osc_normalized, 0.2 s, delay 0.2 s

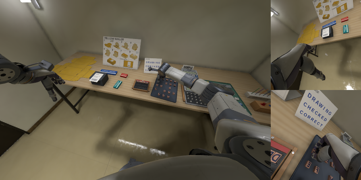R 693 -400 20, 0 0 -100, 86 -52 0, 7, tips 15 29 125, 16 59 126, 6 43 74, -10 41 66, -22 39 60. L 518 260 257, 0 0 -100, -100 0 0, 96, tips 15 12 123, 21 -106 124, 4 -106 125, -13 -107 122, -28 -104 102. Base. Camera 127 -21 574, 66 -18 -73, -26 -96 0

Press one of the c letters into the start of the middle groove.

[-0.003, 0.003, 0.084, 0.000, 0.000, 0.000, 1.00, 0.003, 0.018, -0.006, 0.003, -0.013, -0.008, 0.000, 0.001, -0.008, 0.000, 0.000, -0.009, 0.002, 0.000, -0.007, 0.000, 0.000, 0.000, 0.000, 0.000, 0.000, -1.00, 0.000, 0.000, 0.000, 0.000, 0.000, 0.000, 0.000, 0.000, 0.000, 0.000, 0.000, 0.000, 0.000, 0.000, 0.000, 0.000, 0.000, 0.000]
